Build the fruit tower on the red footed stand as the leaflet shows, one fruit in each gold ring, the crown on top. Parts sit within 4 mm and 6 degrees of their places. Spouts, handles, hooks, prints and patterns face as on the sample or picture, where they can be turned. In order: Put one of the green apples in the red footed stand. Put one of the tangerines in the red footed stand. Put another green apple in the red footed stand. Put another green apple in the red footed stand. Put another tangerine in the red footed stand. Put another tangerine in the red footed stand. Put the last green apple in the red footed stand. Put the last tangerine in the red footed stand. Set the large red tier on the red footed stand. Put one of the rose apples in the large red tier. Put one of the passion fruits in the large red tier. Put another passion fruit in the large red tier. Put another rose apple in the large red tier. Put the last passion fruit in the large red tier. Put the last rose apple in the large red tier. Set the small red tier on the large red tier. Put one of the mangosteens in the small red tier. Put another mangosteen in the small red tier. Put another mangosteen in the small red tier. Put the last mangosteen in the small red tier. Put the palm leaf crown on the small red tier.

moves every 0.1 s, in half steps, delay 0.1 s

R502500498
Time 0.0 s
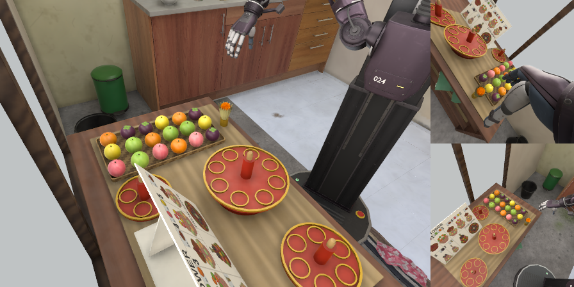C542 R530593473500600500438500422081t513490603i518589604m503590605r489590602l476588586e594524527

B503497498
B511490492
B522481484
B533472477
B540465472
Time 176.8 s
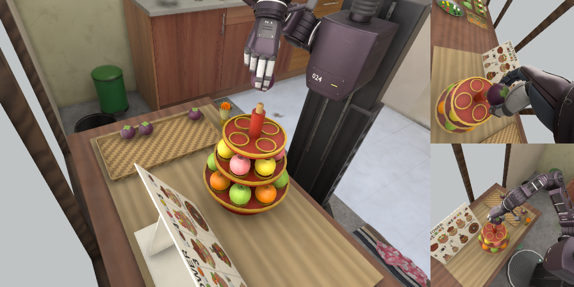C542 R532569378502600509477509403044t512509605i520565605m505565605r491535548l482534544e515534460

R531582436498492500500e505532439
R515606468498494500500e489544468
R505608493498494500500e479546488
R497592507e478540501
R498562509e484526504
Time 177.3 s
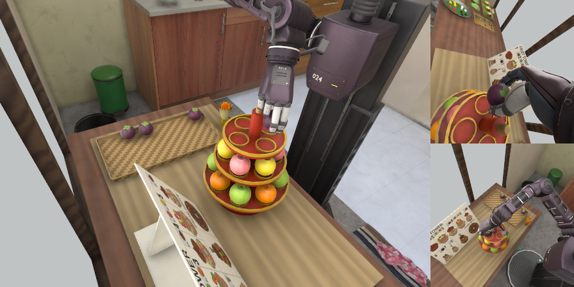C542 R538588364501600509483509402044t512509605i520565605m505565605r491535548l482534544e517541447

R499530506500500500500
hold
hold
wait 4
R504500501
hold
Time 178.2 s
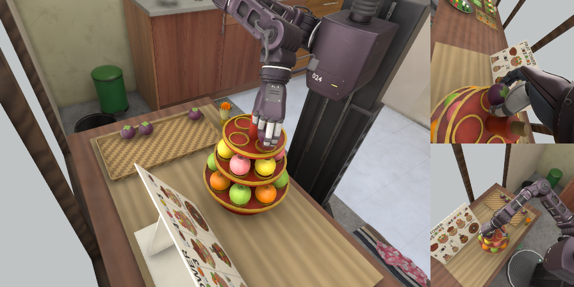C542 R537596366501600509484509402044t512509605i520565605m505565605r491535548l482534544e514544447

hold
R504498499t499507499i500497499m500497500
hold
R504500499
R502508502
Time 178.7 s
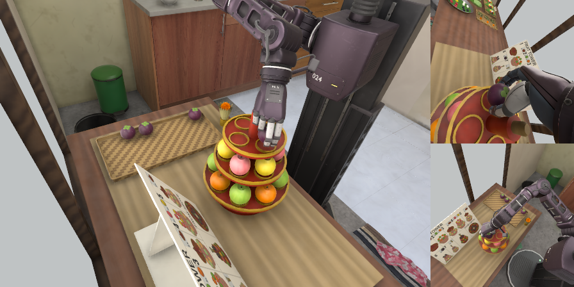C542 R537596366501600509484509402044t512509605i520565605m505566605r491535548l482534544e514544447

R501516504
R499520504
R499518504
R503512503
hold
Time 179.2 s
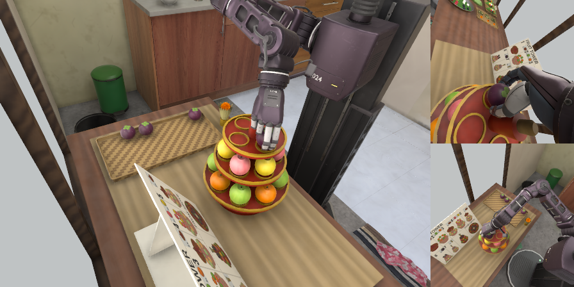C542 R537600366501600509484509402044t511509604i520565605m505566606r491535548l482534544e513546448

hold
R502498500t501507500m500496499
hold
Rt501504500i500498500m500498500
Rt499500500i500501500m500501500
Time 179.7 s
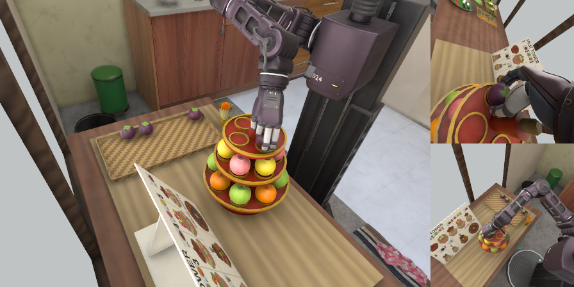C542 R537600367501600509484509402044t512509604i520565605m505566605r491535548l482534544e513546448

Rt499498500i500502500m500503500
Rt499496500i500504500m500504500
Rt500493500i500508500m500509500r500500502l500500501
Rt501496500m500507500r500500503l500499503
Rt501499500
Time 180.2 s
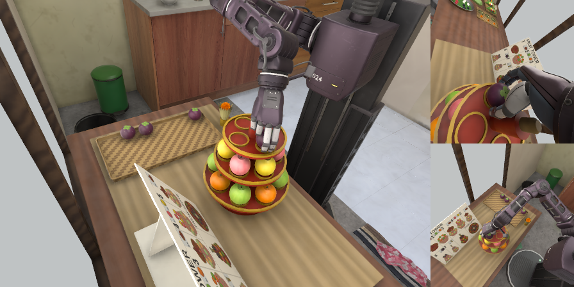C542 R537600367501600509484509402052t511505605i520570605m505570606r491535549l482534544e513546448

Rt501501500m500501500r500500503l501498503
R503484497l501499502
R503458495l501499502
R501426496500498500500r500500502
R499400496l500500501
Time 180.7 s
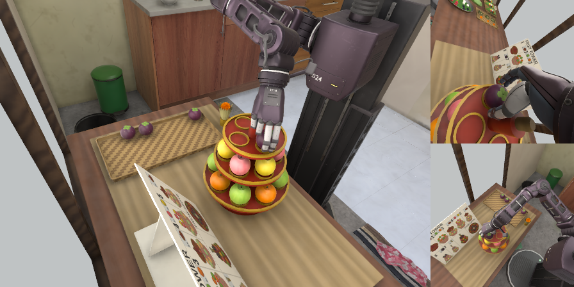C542 R537597366502600509484509402058t512504605i520574605m505575606r491535553l482532548e514545448

R492390510e516456517
R482394531502498502500r500499501e509458533
R468420558502496502500l500501501e492472557
R455464584502496500500e473496580
R448504598502496500500e462516597
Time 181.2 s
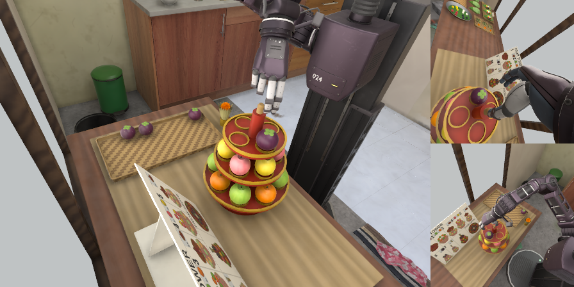C542 R533573371501600509486509401058t512504605i520574605m505575606r492534555l482532549e516536454

R449532602504496499500e461532599
R453548599504494499500e465540598
R456558594504494499500
R459562589
R459566589504496501500
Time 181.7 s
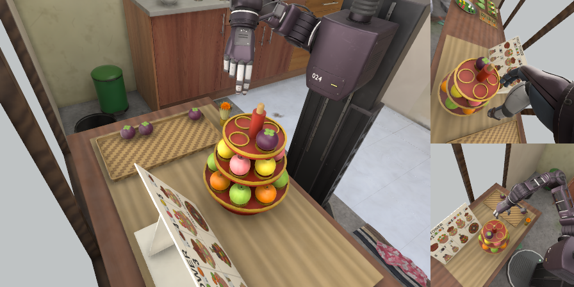C542 R520580395501599511490511401058t512504605i520574605m505575606r492534555l482533550e507544478

R458570587504494501500
R460572585504494501500
R462572585504494499500
R462574585504496499500e515548585
R462576585504496499500
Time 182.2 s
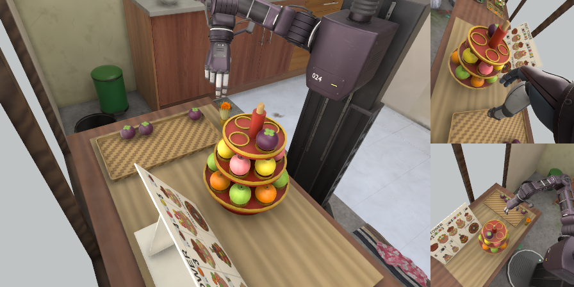C542 R510597417501599513494513401058t512504605i520574605m505575606r492534555l482533550e505558500

R463576582502496502500
R463578582502494502500
R463578580504494501500
R463580580
R464580578502496500500
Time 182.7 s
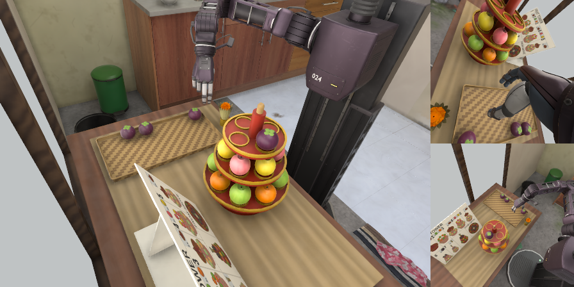C542 R500617438500599515499515401058t512504605i520574605m505575606r492534555l482533550e512570519

R464580578502496500500
R466582575
R471578564502498502500
R482570545
R491550525
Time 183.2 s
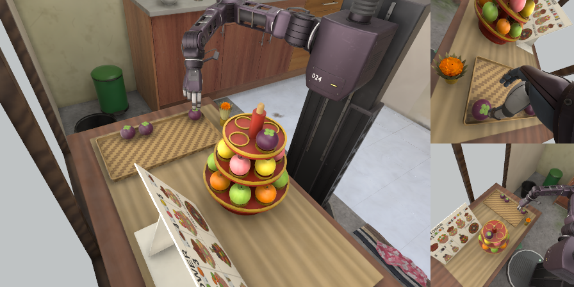C542 R491639458500599517502517401058t512504605i520574605m505575606r492534555l482533550e519577530

R498526509
hold
hold
hold
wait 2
R502498498
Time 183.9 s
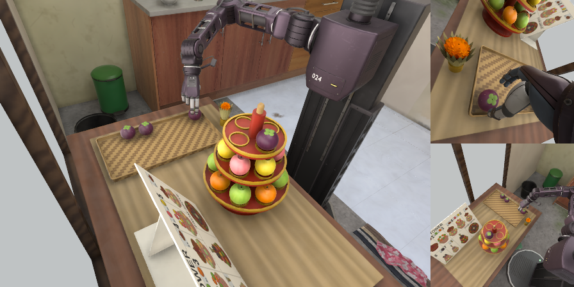C542 R490643460500599517502517401058t512504605i520574605m505575606r492534555l482533550e519578530

hold
R502498498
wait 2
R500522502
R501546506
R502558510502500500500
R502552508
R501534506
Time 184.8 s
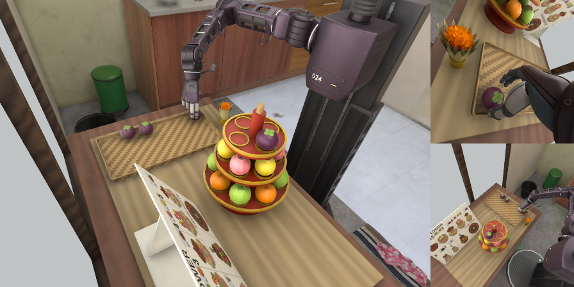C542 R490652462500598518502518402058t512504605i520574605m505575606r492534555l482533550e518579529

hold
hold
hold
Rt500505500i500494501m500495500
hold
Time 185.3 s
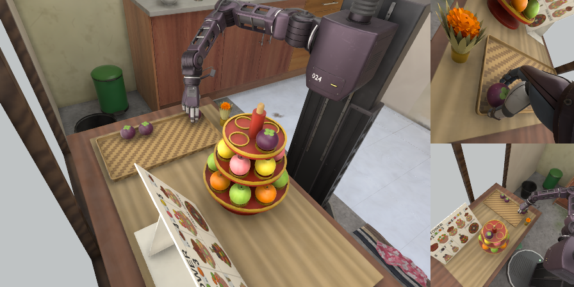C542 R490655462500598518502518402058t512504605i520574605m505575606r492534555l482533550e518579528

Ri500494500m500495500
Rt500504500i500496500m500495500
Rt500504500i500495500m500495500
Rt500499500i500500499m500494500
Rt500501500i500500499m500499500
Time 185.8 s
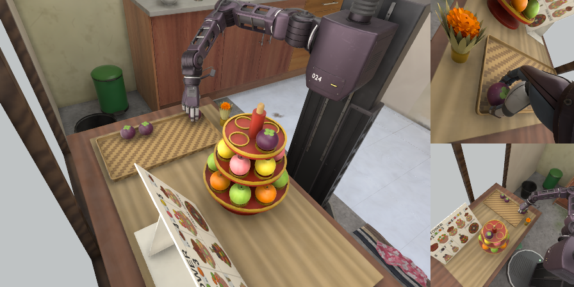C542 R490655462500598518502518402046t512508605i520567606m505567606r492534555l482533550e518579528

Rt501507500i500498500m500498499l500500499
Rt501510499i499497500m500498499r500500497l500500498
Ri499496500m500497499l501500498
Ri499495500m500495499l501500498
Rr500500498l501501498
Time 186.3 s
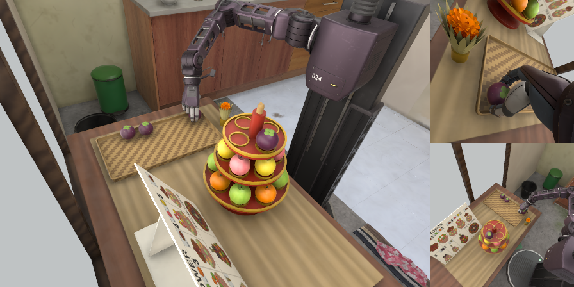C542 R490655462500598518502518402045t513510604i520567605m505567606r492534553l482533548e518579528

R502484498t500507500r500500498l500500498
R502458498r500500498l500500498
R506430490500502500500
R513410477500506500500i500496499r500501498l500501498
R521406456500510500500
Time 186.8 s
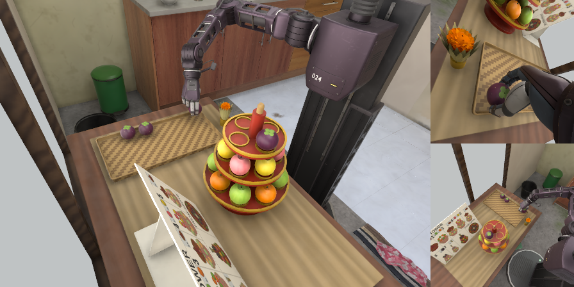C542 R490646461500598518501518402044t513510605i520566606m505566605r492534550l482533545e519578530

R529410438500512500500
R536418424500514500500
R539424417502518502500
R540428413500520502500
R541432411500520500500
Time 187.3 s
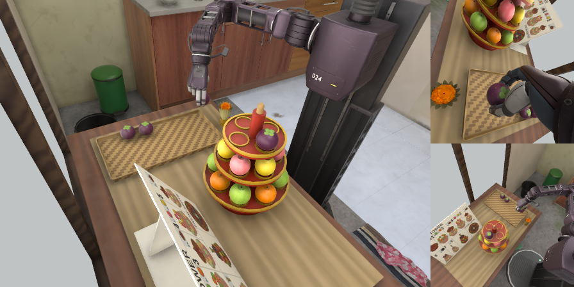C542 R498625445501598518489518402044t513510605i520566605m505566605r492535549l482534544e515575525

R542434413500520500500e463446428
R544434412500522500500t499508499i500497500r500501499e467434419
R543436410500522500500e472436412
R545440410500522500500
R543438408500520500500
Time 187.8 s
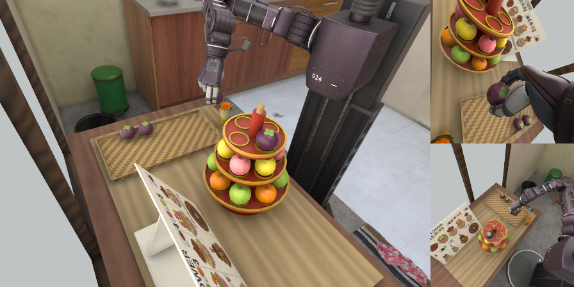C542 R508609423504598518472519406044t512510604i520566605m505566605r492536548l482534544e506563506

R545440408500520500500e495436398
R547442407500520500500e508428398
R547442407500518500500e520422399
R548446405500516500500e530424399
R546454405500514500500e537436399
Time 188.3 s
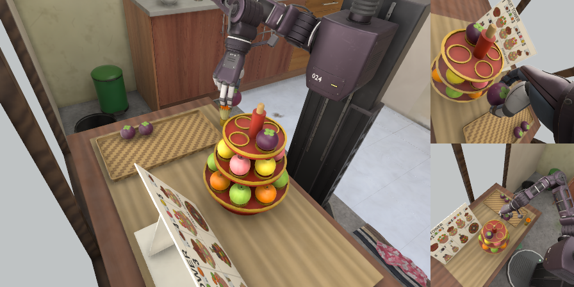C542 R518595401507598518457519412044t512510604i520566605m505566605r492536548l482534544e506547481

R540480421500510502500e535452418
R528518451e523478446
R514536478e507498476
Rt501508500
hold
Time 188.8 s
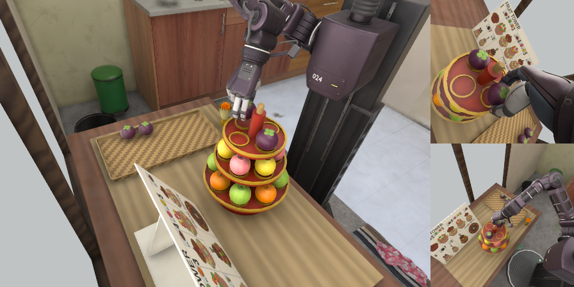C542 R525595387507598518451520415044t512510604i520566605m505566605r492536548l482534544e513537463

hold
R504500499
R504500499
hold
R502500502
hold
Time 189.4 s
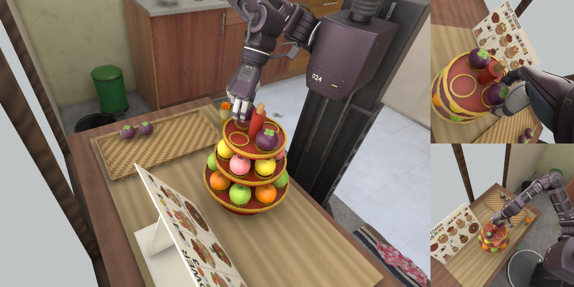C542 R525595387507598518452519415044t512510605i520566605m505566605r492536548l482534544e512537463

R504500501
hold
hold
hold
R502508502498502498500
R502518502495502497500
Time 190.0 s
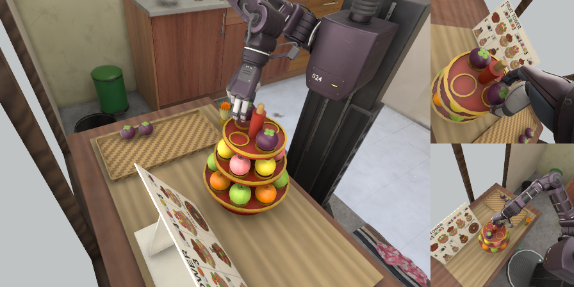C542 R525596387507598518451519415044t512510605i520566605m505566605r492536548l482534544e512537463

R504524501495502497500
R504522499
hold
R504504499
hold
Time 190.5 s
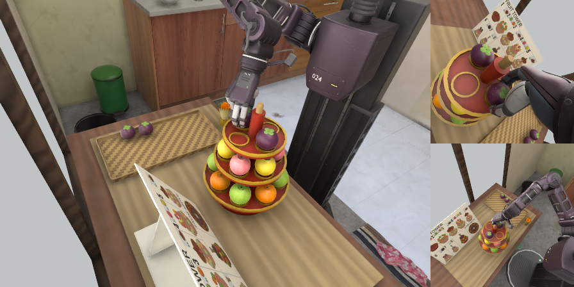C542 R525600387509598515451518415044t512510605i520566605m505566605r492536548l482534544e511540464

R502500500
hold
Rt501504500i500498500m500498500
Rt500501500i500500501m500499500
Rt500498500i500502500m500502500
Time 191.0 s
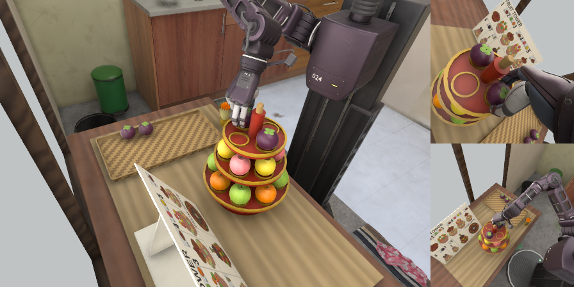C542 R525600387509598515451518415044t512510605i520566605m505566606r492536548l482534544e511540464

Rt500496500i500504500m500504500
Rt500493500i500508500m500509500r500500501l500500501
Rm500507500r500500503l500498502
Rt500498500i500504500l500499504
Rr500500503
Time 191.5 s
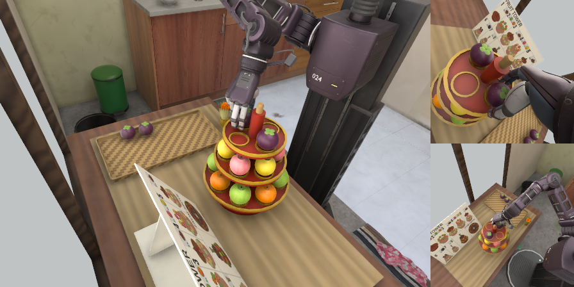C542 R525600387509598515451518415059t512503605i520574606m505574606r492536550l482533545e511540464

R502492498t501501500l500500503
R501476496r500498503
R501460494r500498503
R501450494r500499503l501500501
R501456494
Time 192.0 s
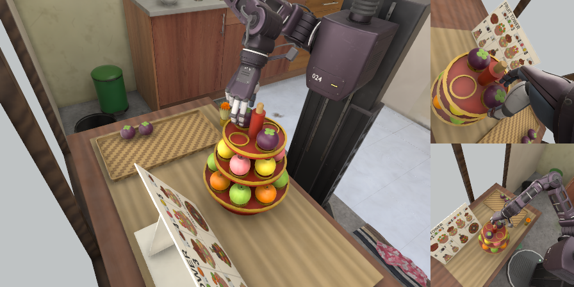C542 R525595386509598515451518415058t513504605i520575606m505575606r492534554l482533549e511539464

R501476496
Rl500500501
hold
hold
R481510515498498500500
R456522531498496500500e481518543
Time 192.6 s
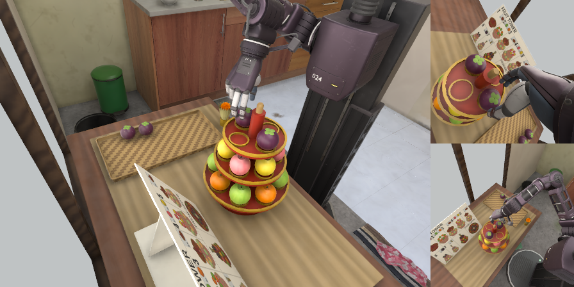C542 R524591386509598515451518415058t513504605i520575606m505575606r492534555l482533550e512538465

R429534549496494501500
R419540557497492503500
R411544561495490503500
R409546562495488503500
R409546562495488503500e486550575
